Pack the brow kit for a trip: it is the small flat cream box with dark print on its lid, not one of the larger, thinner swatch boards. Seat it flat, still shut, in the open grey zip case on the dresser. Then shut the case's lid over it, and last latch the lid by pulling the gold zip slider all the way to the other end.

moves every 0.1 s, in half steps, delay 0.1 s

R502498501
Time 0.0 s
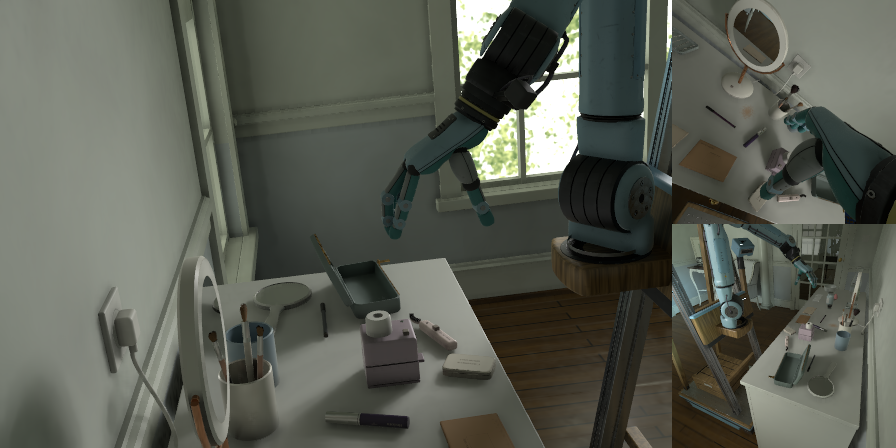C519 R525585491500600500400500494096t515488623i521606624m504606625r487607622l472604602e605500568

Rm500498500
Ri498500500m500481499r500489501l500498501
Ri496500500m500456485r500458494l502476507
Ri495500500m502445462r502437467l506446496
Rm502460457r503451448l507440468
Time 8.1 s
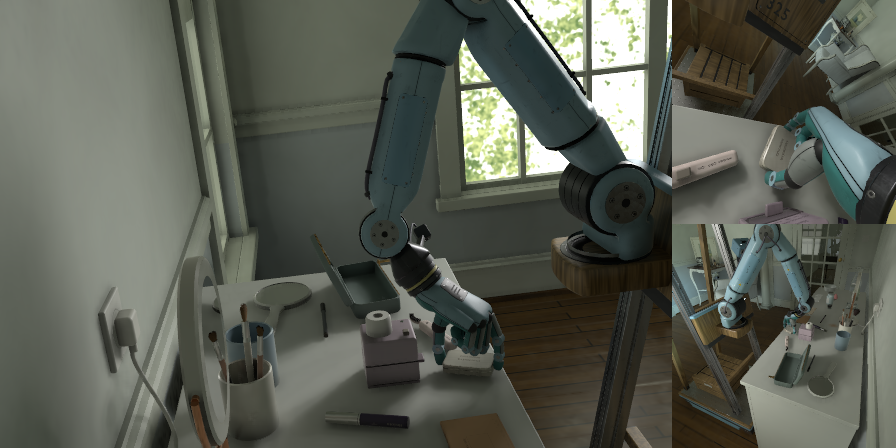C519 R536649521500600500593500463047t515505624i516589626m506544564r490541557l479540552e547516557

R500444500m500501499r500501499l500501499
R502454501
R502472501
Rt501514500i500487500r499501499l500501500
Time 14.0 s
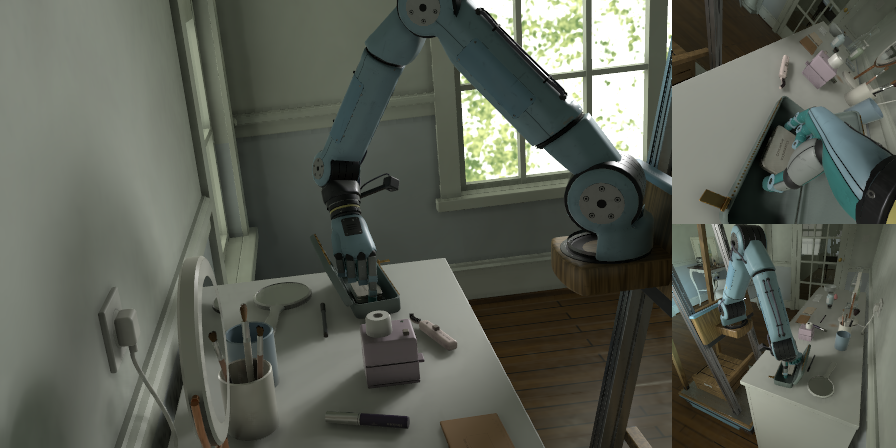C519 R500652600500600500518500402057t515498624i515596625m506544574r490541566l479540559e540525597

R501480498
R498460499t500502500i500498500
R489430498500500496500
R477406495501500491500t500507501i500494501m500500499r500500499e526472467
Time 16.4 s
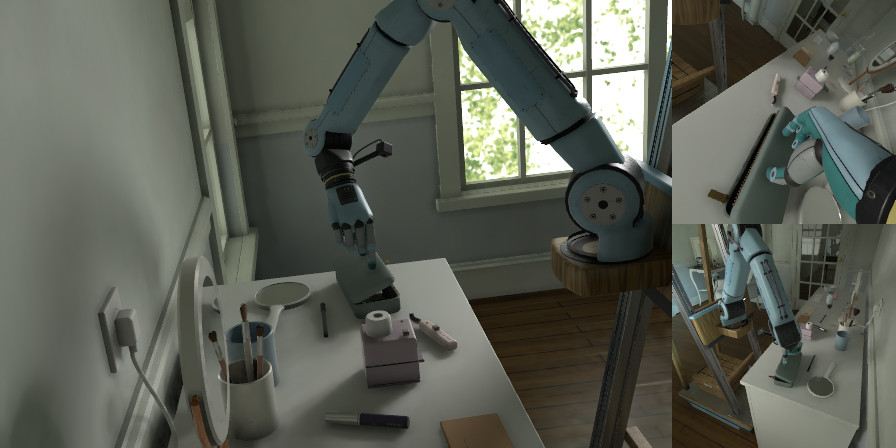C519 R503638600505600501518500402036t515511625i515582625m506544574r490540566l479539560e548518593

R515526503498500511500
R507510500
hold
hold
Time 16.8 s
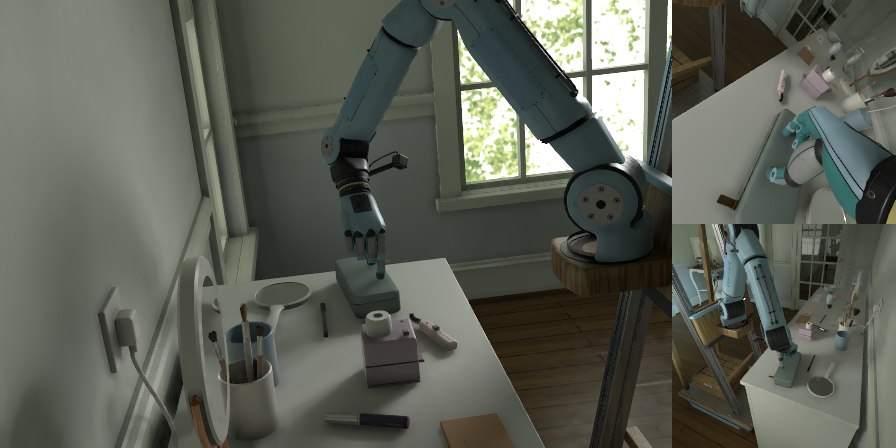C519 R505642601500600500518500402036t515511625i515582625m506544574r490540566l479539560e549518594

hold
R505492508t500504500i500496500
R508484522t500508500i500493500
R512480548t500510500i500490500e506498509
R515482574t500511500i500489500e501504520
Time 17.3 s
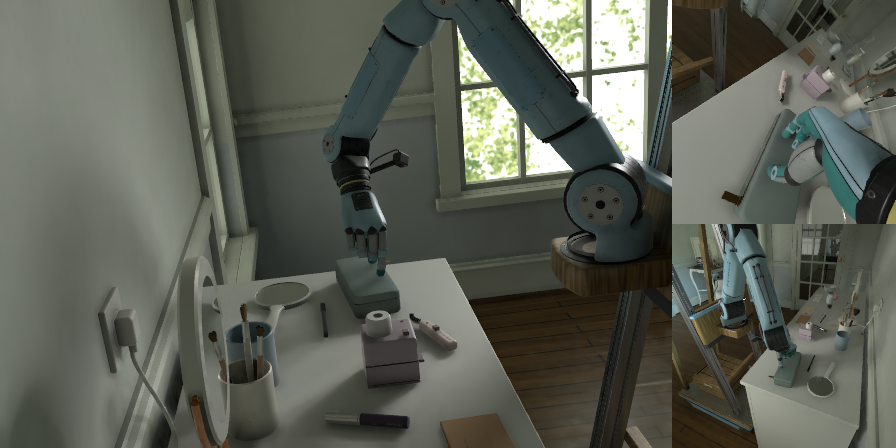C519 R506640604500600500518500402026t515518625i515576625m506544574r490540566l479539560e550518595

R516492589t500510500i500489500
R516500593t500505500i500494500
R515508576t500504500i500496500
R515512555t501502499i501496499
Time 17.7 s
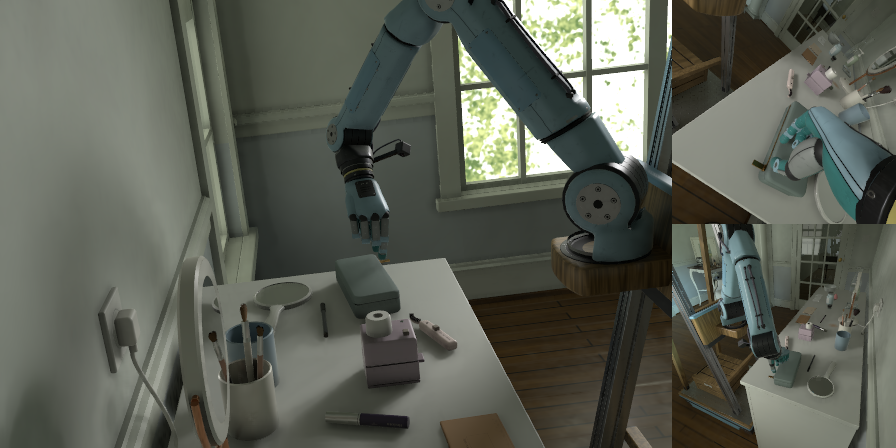C519 R508640619500600500518500402013t515527625i515566626m506543574r490540566l479539560e548521601

R510510528t501508498i501491498m500500498r500500498l500500498
Rt500500499i500499500m500500501r500500499l501500500
Rt500503500i500498500m500500499l500500499
Rt499498501i499504501m500500501r500500501l500500501
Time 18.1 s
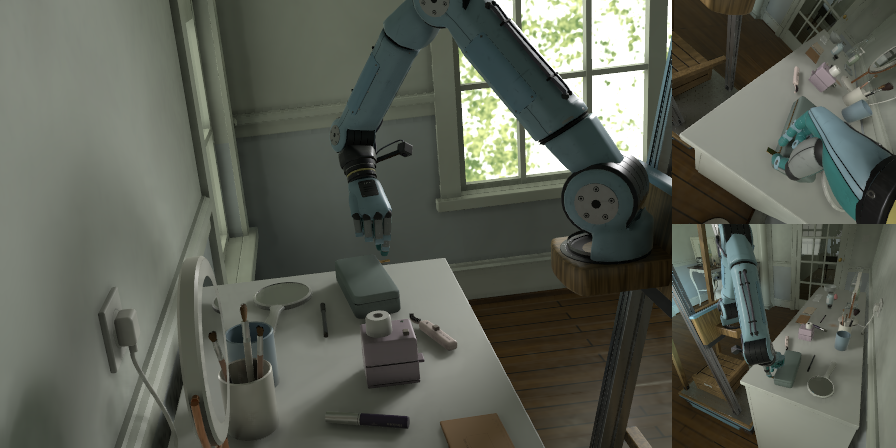C519 R509641623500600500518500402007t515531624i516561625m506543573r490540565l479539559e548522604

Rt500499501
Rt500499500i500502500
R503506499
R503516499t500501500
R503524499
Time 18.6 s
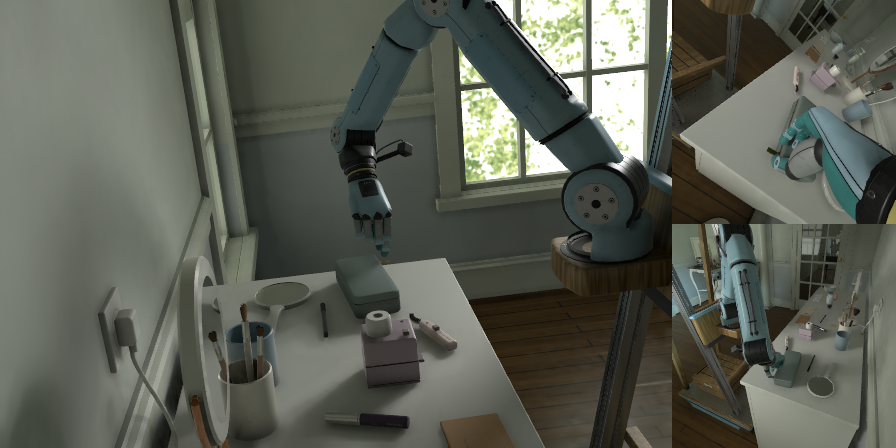C519 R509642623500600500518500402008t515530624i516563625m506543574r490540566l478539560e547522604

R503524499
R503516499
hold
R501500498
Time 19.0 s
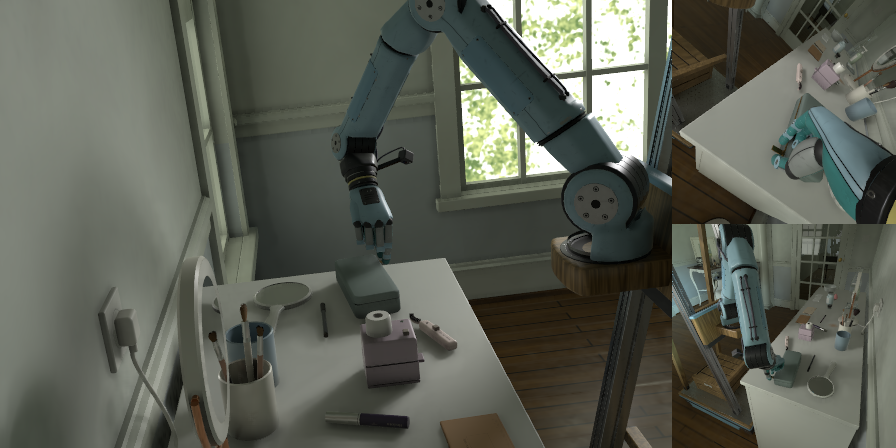C519 R510646623501600500518500402008t515531624i516563625m506543574r490540566l478539560e546524605

Rt500501500
Rt500504500i500497500
Rt500504500
Rt500504500i500497500
Rt500504500i500496500
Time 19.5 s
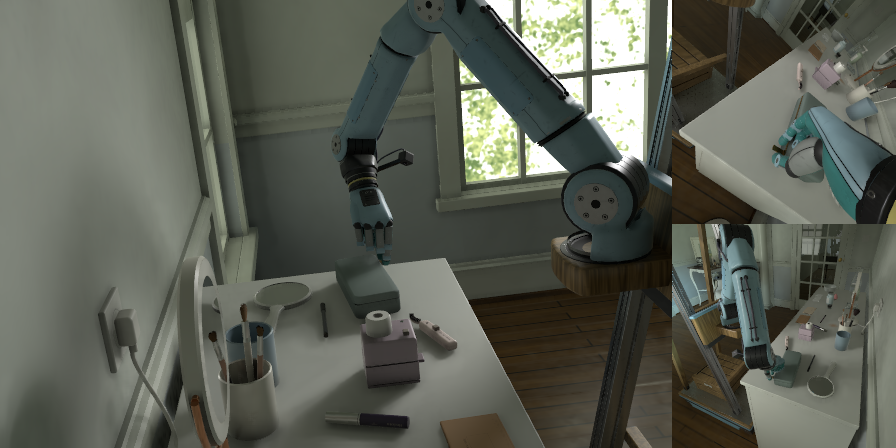C519 R510646623500600500518500402003t515534624i516561625m506543574r490540566l478539560e546524605

Rt500504500
Rt499504500i500496500
Rt500504500i501496500
Rt500499500i501496500
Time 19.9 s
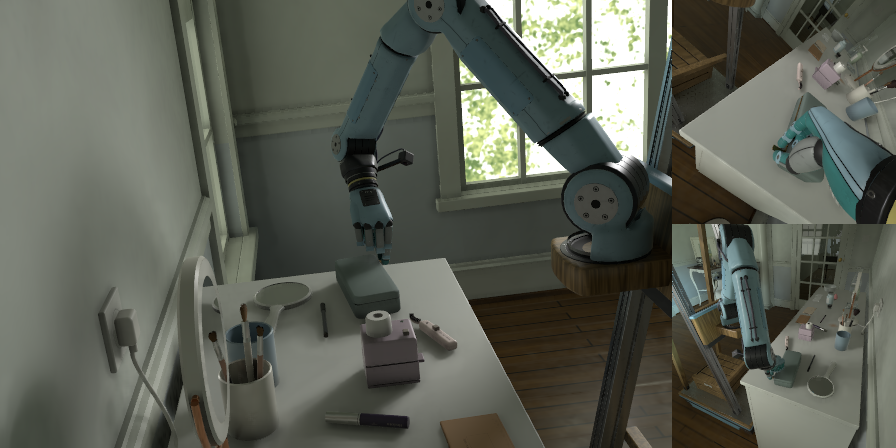C519 R510646623500600500518500402000t515538625i516557625m506543574r490540566l478539560e546524605

Rt500501499i500498500
Rt500506498i500497498m500500499r500500499l500500499
Rt501509498i501494498m500500497r500500497l501500497
R502498497i501495498
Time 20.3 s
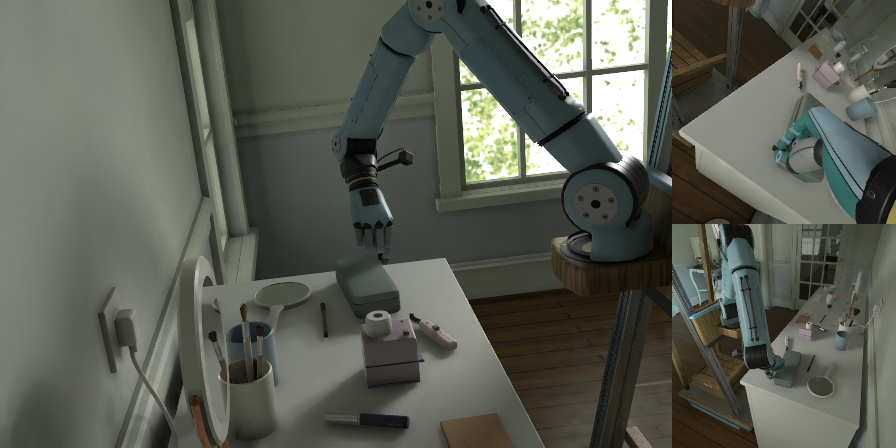C519 R509646623500600500518500402000t515541624i516554625m506544573r490540565l479539559e546524605

R505500484t501506498i501495498m500500497r500500497l501501497
R509502468t501506498i501494498m500500497r500500497l501500497
R512504444m500500497r500500497l500500498
R515504424m500500497r500500497l500500498
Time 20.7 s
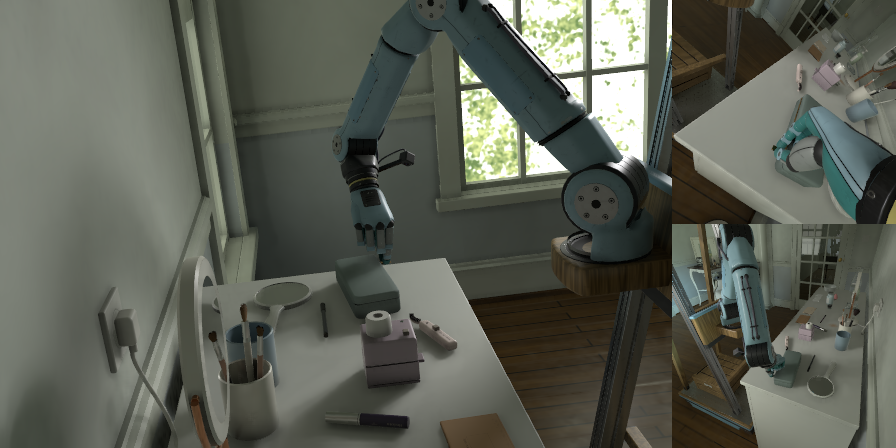C519 R510646619500600500518500402000t515542623i517553625m506544569r490540561l479539555e547522603

R517502411m500500497r500500497l500501498e512476460
R517502407t500506498m500500497l500501498e512476455
R518502405m500500497r500501498l500501498
R518504405m500500497
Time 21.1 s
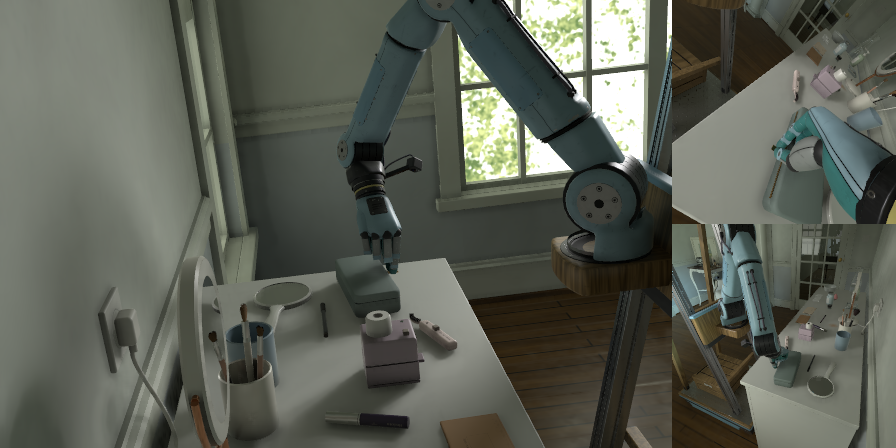C519 R513646604500600500518500402000t515542623i517553625m506544565r490540558l479540552e549518596

R518502405m500501498r500501499l500501499
R519504408m500501498r499501499l500501499
R516502415
R515502429r500501499
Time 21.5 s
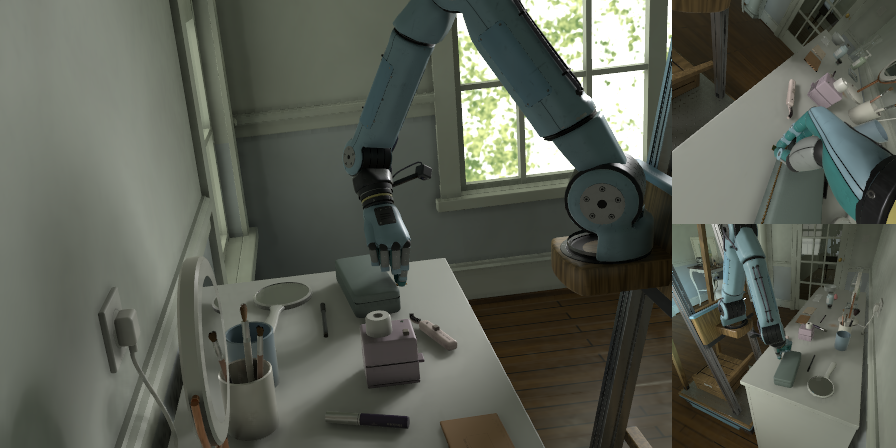C519 R516646589500600500518500402000t515542623i517553625m506545563r490542557l478542551e552515590

R511502445r500501499
R509504456r500502499
R506504473
hold
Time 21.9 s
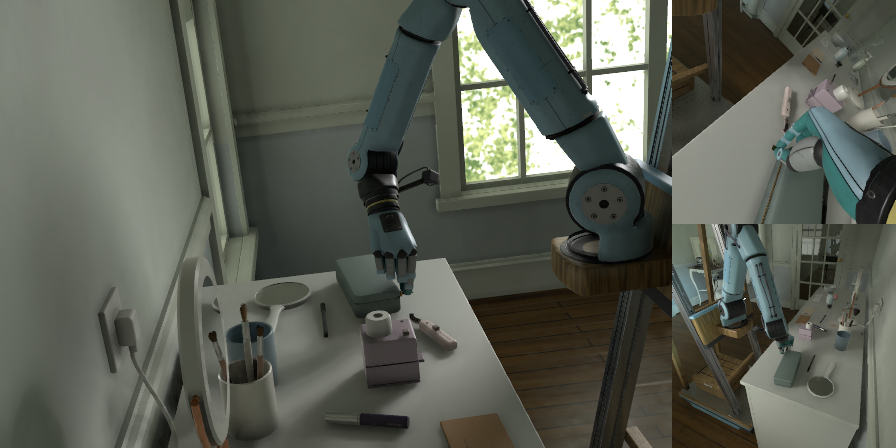C519 R517646581500600500518500402000t515542624i517553625m506545563r490543556l478542551e554513587

hold
hold
R502486497
R501466498t500504499i500497499m500500502r500499502l500499501
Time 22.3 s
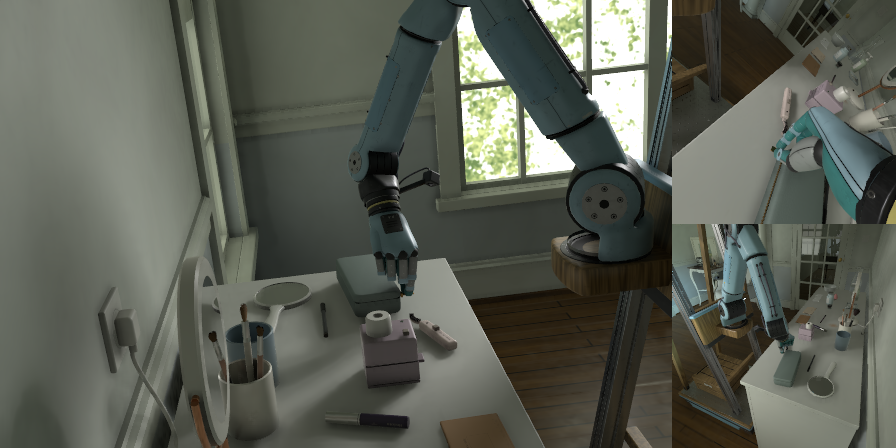C519 R517645581500600500518500402000t515542624i517553625m506545563r490543556l478542551e554513587

R500432504t500496500i499504500m500499507r500498505l500499503
R497404515t500495501i499504501m500500507r500496507l501497506
R499386521t500492501i499507501m500499508r500498507l501498507
R498384522t500496501i499503501
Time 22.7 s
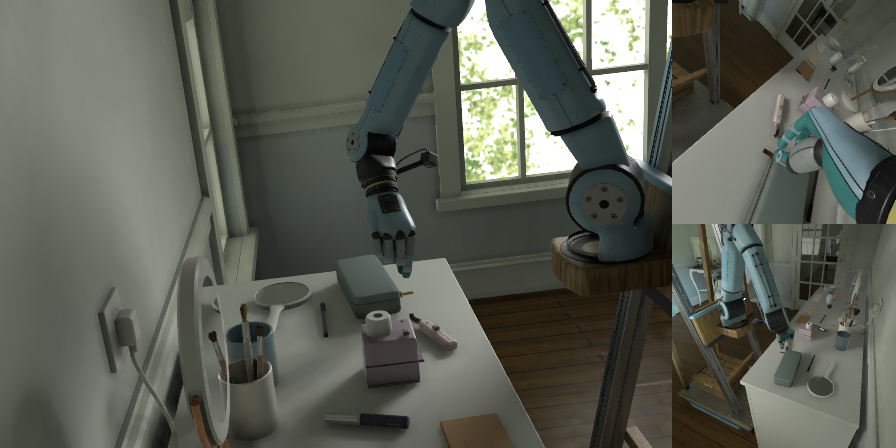C519 R517632582500600500518500402000t515537624i516557625m506544570r490540563l479539557e564508584

R498404518t500495500i499505500m500499504r500501503
R499428513t500493500i499507500m500500502
R500460507t500490500i499510500r500500501
Rt500489500i500511500
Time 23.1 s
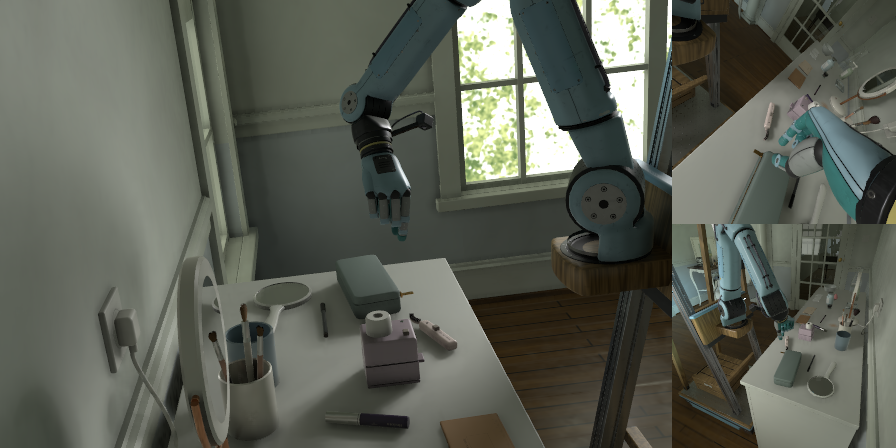C519 R516618585500600500518500402011t515529625i515565626m507543575r490540566l479539559e573505581

R503494499t500489500i500511500
Rt500489500i500511500
Ri500507500
hold
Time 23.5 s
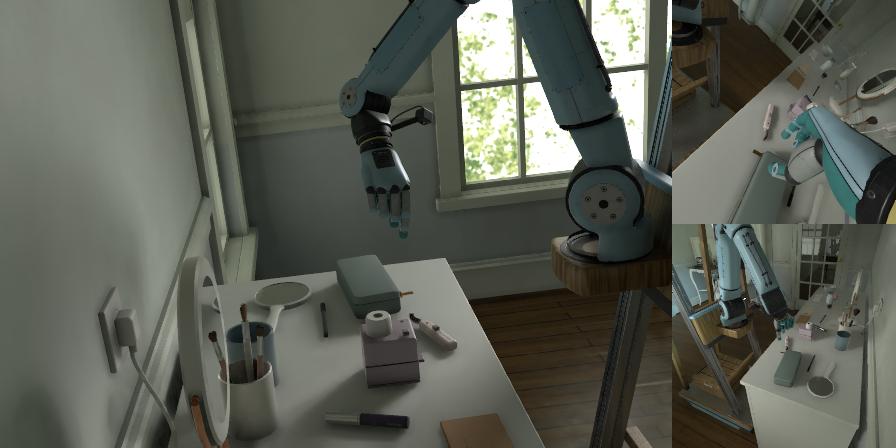C519 R517617585500600500518500402030t515516625i515578626m506543575r490540566l479539559e573505581

hold
hold
hold
hold
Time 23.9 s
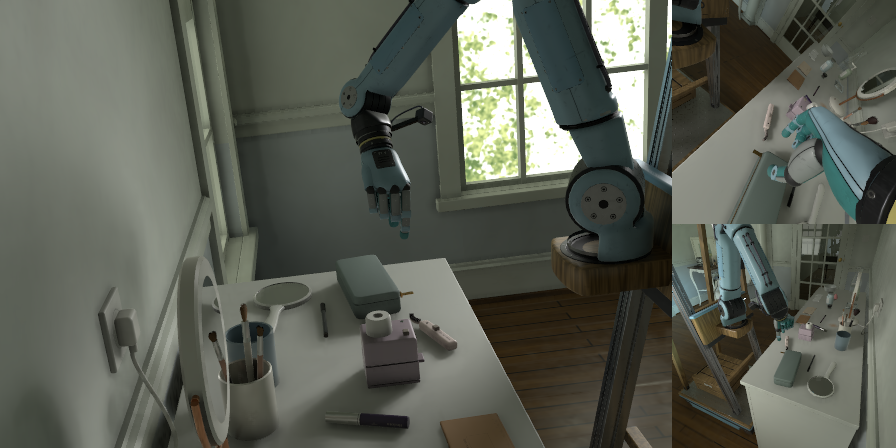C519 R517617585500600500518500402032t515514625i515579626m506543575r490540566l479539559e573505581

hold
hold
hold
hold
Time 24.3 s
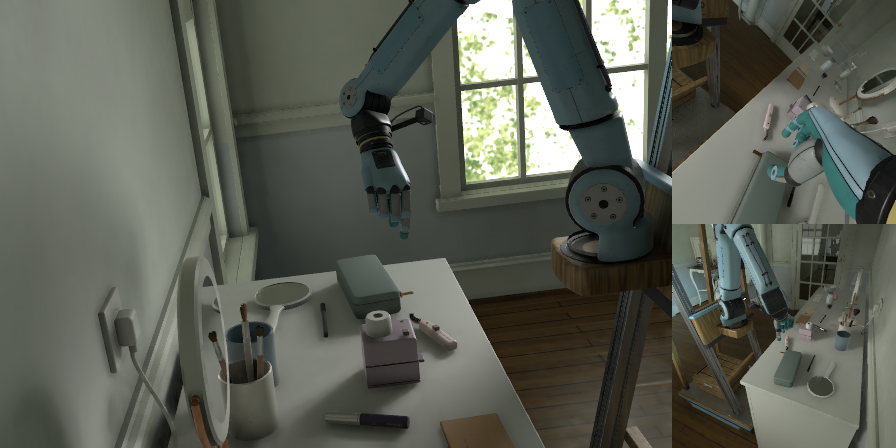C519 R517618585500600500518500402032t515514625i515579626m506543575r490540566l479539559e573505581

done
